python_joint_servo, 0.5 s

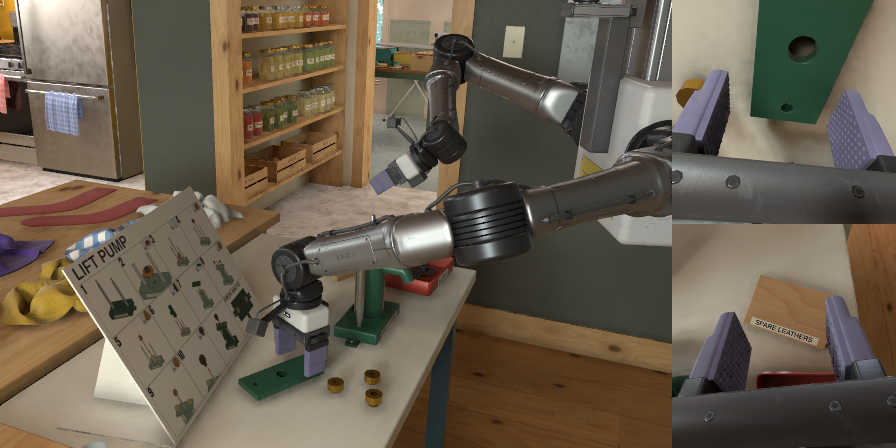R joints 112 40 -126 134 39 -86 -59, 494 -213 213, 75 -25 -62, -32 -95 0, 57. L joints 86 32 -112 69 96 -66 -103, 631 262 32, 0 0 -100, 67 -75 0, 74. Torso joints 304. Base. Camera 534 1226 617, 4 -94 -33, -100 -5 3
right.servo_j([1.955, 0.705, -2.204, 2.335, 0.675, -1.504, -1.022])
right.gripper.move(0.057)
left.servo_j([1.498, 0.563, -1.963, 1.196, 1.672, -1.146, -1.790])
left.gripper.move(0.074)
torso.move(0.304)
base.move(0.000, 0.000, 0.000)

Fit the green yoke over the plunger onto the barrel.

right.servo_j([1.953, 0.705, -2.205, 2.335, 0.674, -1.504, -1.021])
left.servo_j([1.459, 0.524, -1.984, 1.136, 1.682, -1.103, -1.807])
